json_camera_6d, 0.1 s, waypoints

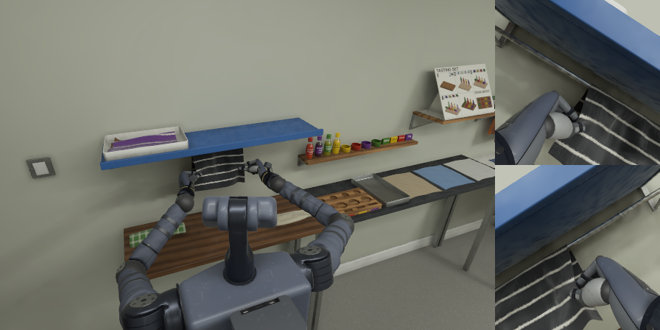R -28 9 1439, -93 4 36, 24 -69 68, 0, tips 15 39 125, 16 52 126, 7 44 64, -10 41 57, -21 41 51. L -222 40 1371, 51 -22 84, 79 52 -34, 0, tips 15 -40 126, 16 -53 126, 7 -44 64, -10 -41 57, -22 -41 52. Base. Camera 1816, -1 -89 -45
{"right": {"position": [-0.028, 0.009, 1.439], "rotation": [-0.279, -0.720, -0.636, 0.237, -0.693, 0.681], "gripper": 0.000, "thumb": [0.015, 0.039, 0.125], "index": [0.016, 0.052, 0.126], "middle": [0.007, 0.044, 0.064], "ring": [-0.010, 0.041, 0.057], "little": [-0.021, 0.041, 0.051]}, "left": {"position": [-0.222, 0.040, 1.371], "rotation": [0.358, -0.828, -0.431, 0.785, 0.517, -0.341], "gripper": 0.000, "thumb": [0.015, -0.040, 0.126], "index": [0.016, -0.053, 0.126], "middle": [0.007, -0.044, 0.064], "ring": [-0.010, -0.041, 0.057], "little": [-0.022, -0.041, 0.052]}, "base": [0.000, 0.000, 0.000]}

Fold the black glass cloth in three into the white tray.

{"right": {"position": [-0.026, 0.010, 1.435], "rotation": [-0.278, -0.719, -0.637, 0.233, -0.693, 0.682], "gripper": 0.001, "thumb": [0.016, 0.051, 0.122], "index": [0.018, 0.041, 0.122], "middle": [0.007, 0.044, 0.064], "ring": [-0.010, 0.042, 0.056], "little": [-0.021, 0.042, 0.051]}, "left": {"position": [-0.221, 0.041, 1.368], "rotation": [0.357, -0.828, -0.432, 0.784, 0.517, -0.342], "gripper": 0.000, "thumb": [0.016, -0.054, 0.122], "index": [0.018, -0.041, 0.122], "middle": [0.007, -0.045, 0.063], "ring": [-0.010, -0.042, 0.056], "little": [-0.021, -0.041, 0.051]}, "base": [0.000, 0.000, -0.001]}
